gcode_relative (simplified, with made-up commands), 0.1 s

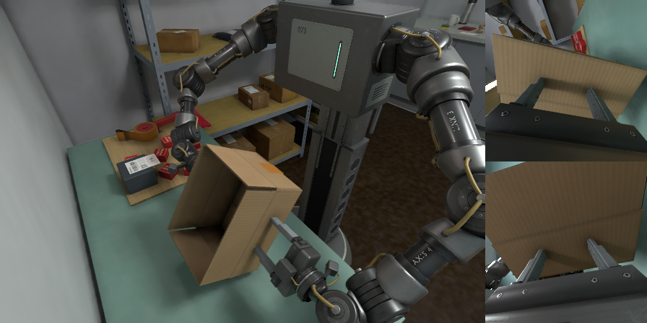R 526 33 170, -1 100 -2, 51 -2 -86, 80. L 531 245 171, -7 -100 -2, 52 -2 -85, 80. Base. Camera 797 508 695, -47 -63 -62, -79 61 -2

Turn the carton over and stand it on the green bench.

T1 G91 G1 X-1.2 Y4.5 Z-4.7 A-0.4 B-5.3 C0.6 S79.9
T2 G91 G1 X-2.0 Y4.5 Z-4.5 A0.1 B-5.3 C-0.5 S80.3
